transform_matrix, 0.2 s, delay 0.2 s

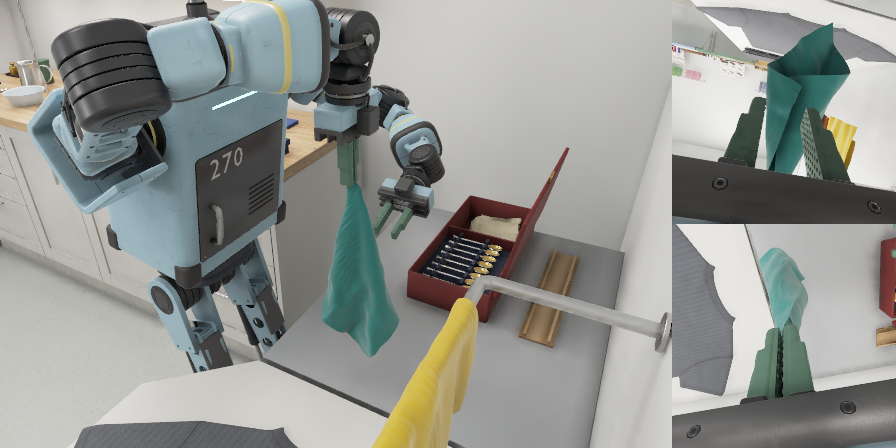R 385 -92 413, 1 0 -100, 0 100 0, 2. L 362 102 207, -1 -94 -34, 100 -1 -1, 31. Base. Camera 748 -717 750, -46 73 -50, 86 52 -2
right matrix: -1.000 -0.002 0.007 0.385 -0.002 1.000 0.002 -0.092 -0.007 0.002 -1.000 0.413; gripper: 0.002
left matrix: -0.010 1.000 -0.010 0.362 0.338 -0.006 -0.941 0.102 -0.941 -0.013 -0.338 0.207; gripper: 0.031
base: 0.000 0.000 0.000

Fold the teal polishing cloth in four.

right matrix: -0.994 -0.107 0.007 0.385 -0.107 0.994 0.002 -0.092 -0.007 0.002 -1.000 0.413; gripper: 0.000
left matrix: -0.010 1.000 -0.010 0.361 0.338 -0.006 -0.941 0.093 -0.941 -0.013 -0.338 0.208
